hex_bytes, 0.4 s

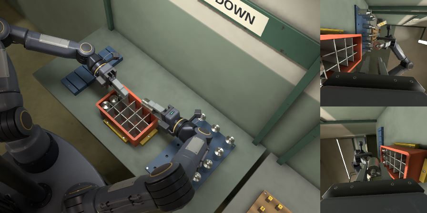R -2 949 526, -70 23 67, 17 97 -16, 35. L -108 951 585, 70 23 -67, 17 -97 -16, 22. Base. Camera 1138, 2 87 49, 100 -3 0

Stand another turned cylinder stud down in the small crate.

72F76D8EEA71807805FC986489684E58B7FD7FECDF800800800
